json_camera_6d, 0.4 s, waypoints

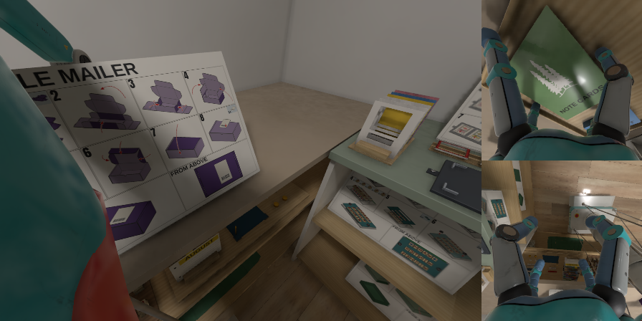R 339 146 28, -1 79 62, -100 -2 1, 92, tips 0 -53 123, 53 0 123, 0 52 123, -53 0 123. L -464 -98 606, -2 78 62, 88 -29 38, 121, tips 0 67 123, 94 0 110, 0 -67 123, -94 0 110. Base. Head 46 38. Camera 309, 0 -79 -61
{"right": {"position": [0.339, 0.146, 0.028], "rotation": [-0.016, 0.615, -0.788, -1.000, -0.016, 0.008], "gripper": 0.092, "thumb": [0.000, -0.053, 0.123], "index": [0.053, 0.000, 0.123], "middle": [0.000, 0.052, 0.123], "ring": [-0.053, 0.000, 0.123]}, "left": {"position": [-0.464, -0.098, 0.606], "rotation": [-0.478, -0.552, 0.683, 0.878, -0.286, 0.383], "gripper": 0.121, "thumb": [0.000, 0.067, 0.123], "index": [0.094, 0.000, 0.110], "middle": [0.000, -0.067, 0.123], "ring": [-0.094, 0.000, 0.110]}, "base": [0.000, 0.000, 0.000], "head": [0.801, 0.659]}

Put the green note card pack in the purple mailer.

{"right": {"position": [0.339, 0.146, 0.028], "rotation": [-0.016, 0.615, -0.788, -1.000, -0.016, 0.007], "gripper": 0.093, "thumb": [0.000, -0.053, 0.123], "index": [0.053, 0.000, 0.123], "middle": [0.000, 0.053, 0.123], "ring": [-0.053, 0.000, 0.123]}, "left": {"position": [-0.464, -0.098, 0.606], "rotation": [-0.478, -0.552, 0.683, 0.878, -0.285, 0.383], "gripper": 0.091, "thumb": [0.000, 0.046, 0.125], "index": [0.092, 0.000, 0.111], "middle": [0.000, -0.038, 0.125], "ring": [-0.092, 0.000, 0.111]}, "base": [0.000, 0.000, 0.000], "head": [0.800, 0.659]}
